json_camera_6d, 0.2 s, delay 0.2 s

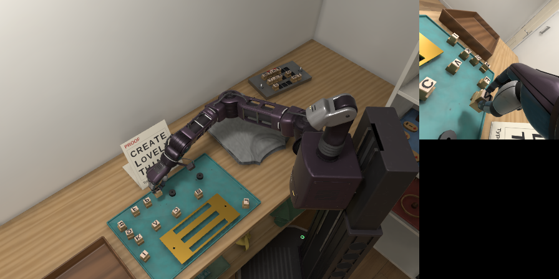R -189 181 1367, -13 71 69, -76 37 -53, 6, tips 13 26 104, 13 52 106, 5 37 55, -8 34 50, -18 33 45. Base. Camera 1246, 1 -65 -76
{"arm": {"position": [-0.189, 0.181, 1.367], "rotation": [0.633, 0.595, -0.495, -0.763, 0.373, -0.528], "gripper": 0.006, "thumb": [0.013, 0.026, 0.104], "index": [0.013, 0.052, 0.106], "middle": [0.005, 0.037, 0.055], "ring": [-0.008, 0.034, 0.050], "little": [-0.018, 0.033, 0.045]}, "base": [0.000, 0.000, 0.000]}

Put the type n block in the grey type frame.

{"arm": {"position": [-0.186, 0.165, 1.364], "rotation": [0.633, 0.595, -0.495, -0.763, 0.373, -0.528], "gripper": 0.000, "thumb": [0.014, 0.036, 0.102], "index": [0.014, 0.044, 0.103], "middle": [0.005, 0.037, 0.054], "ring": [-0.008, 0.035, 0.049], "little": [-0.018, 0.034, 0.044]}, "base": [0.000, 0.000, 0.000]}
